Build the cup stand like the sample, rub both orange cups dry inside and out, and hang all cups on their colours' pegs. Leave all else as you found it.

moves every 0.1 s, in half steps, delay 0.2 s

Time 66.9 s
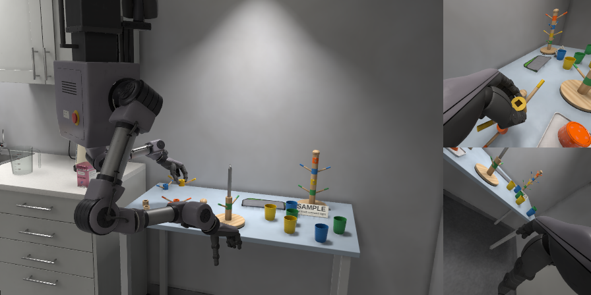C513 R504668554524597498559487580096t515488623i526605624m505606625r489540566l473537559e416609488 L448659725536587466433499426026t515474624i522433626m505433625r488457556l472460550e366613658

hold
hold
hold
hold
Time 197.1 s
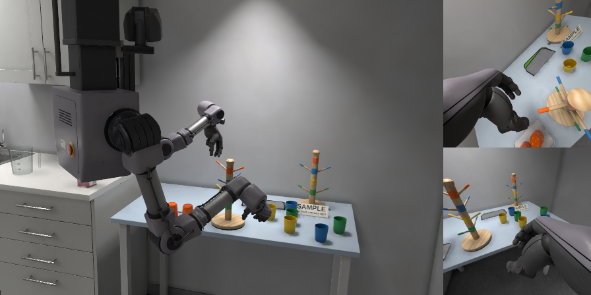C513 R529651615459574554578497562036t515521624i523572625m505572625r489540567l473537560e463637537 L493614708492596473463472412048t515485625i523422626m505422625r489460566l473462559e438593645

R518448615516486518500 L552480440507482500500
R513446616516486518500 L538488442507482500500
R506442613516488518500 L525496450506486501500
R499440613515488516500 L515500464503490501500
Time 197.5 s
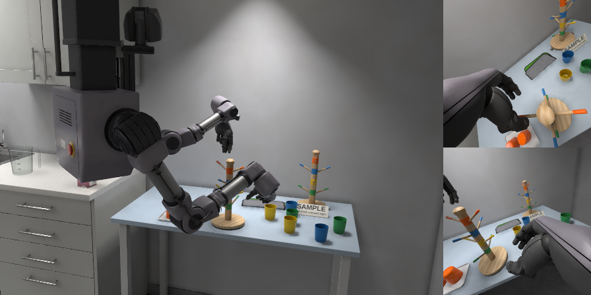C513 R532639640444560557571499570036t515521624i523572625m505572625r489540567l473537560e477624553 L506609696495597477476477406048t515485625i523422626m505422625r489460566l473462559e446589635

R495438606514488515500 L507502478502494499500
R492442591510490512500 L503500491
R491452570507494510500
R493466548504496507500
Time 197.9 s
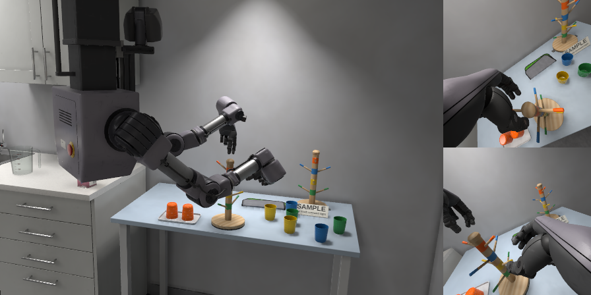C513 R531626662432547557564500577036t515521624i523572625m505572625r489540567l473537560e486607566 L508609690497598479482479404048t515485625i523422626m505422625r489460566l473462559e447590630

R496482527
R499494510501500502500
R501498504
hold
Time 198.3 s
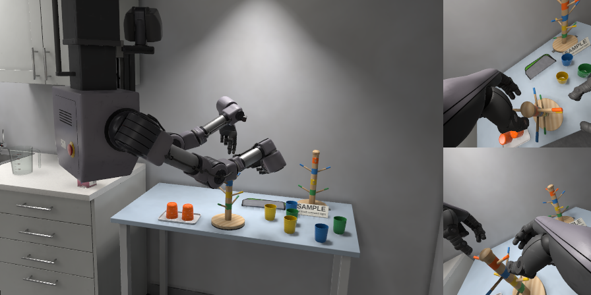C513 R530619671429543555561500579036t515521624i523572625m505572625r489540567l473537560e489598570 L509609690496598479482479404048t515485625i523422626m505422625r489460566l473462559e447590630

hold
hold
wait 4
R492506505 L502512499
R482510512 L502524499
